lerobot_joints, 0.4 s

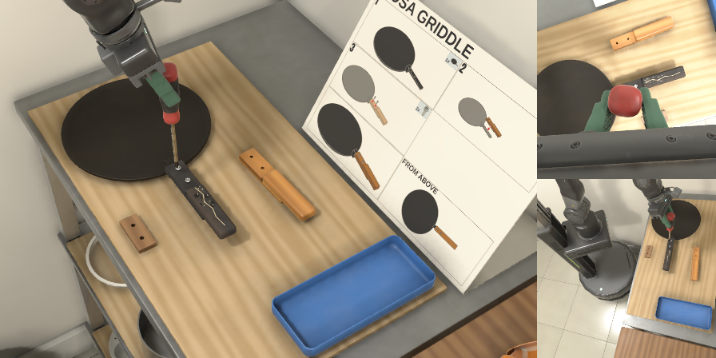R joints 26 17 88 -6 52 16, 473 -296 231, 31 -25 -92, -63 -78 0, 33. Torso joints 418. Camera -215 -880 996, 58 35 -73, 52 -86 0
{"j1.pos": 26.1, "j2.pos": 17.1, "j3.pos": 88.3, "j4.pos": -6.3, "j5.pos": 52.1, "j6.pos": 15.8, "grip.pos": 30, "t1.pos": 417.5}

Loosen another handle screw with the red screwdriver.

{"j1.pos": 22.3, "j2.pos": 17.6, "j3.pos": 89.3, "j4.pos": -15.5, "j5.pos": 54.6, "j6.pos": 40.7, "grip.pos": 21, "t1.pos": 417.6}
